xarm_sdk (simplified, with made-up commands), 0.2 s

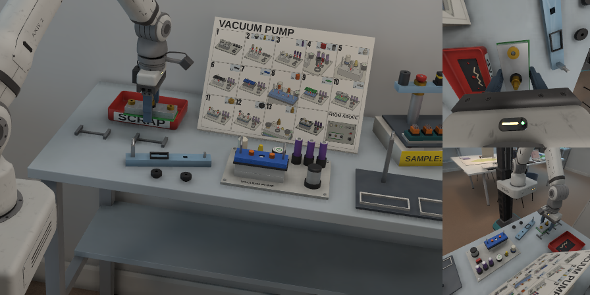R 580 -242 83, 1 -1 -100, -100 9 -1, 55. Base. Camera -1063 -479 863, 89 3 -46, 7 -99 7
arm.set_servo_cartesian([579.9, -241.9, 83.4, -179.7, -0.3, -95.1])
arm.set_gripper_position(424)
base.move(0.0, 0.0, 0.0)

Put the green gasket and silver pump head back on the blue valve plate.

arm.set_servo_cartesian([570.4, -261.9, 122.2, -179.7, -0.3, -95.1])
arm.set_gripper_position(347)
